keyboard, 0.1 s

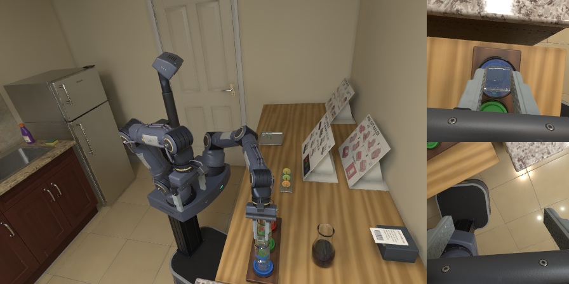R -149 558 652, 0 100 0, -59 0 -81, 110. L 77 784 652, -10 91 -39, -96 0 27, 31. Base. Camera 991, -6 48 88, 99 13 0

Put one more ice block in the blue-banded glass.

L> f6 x5
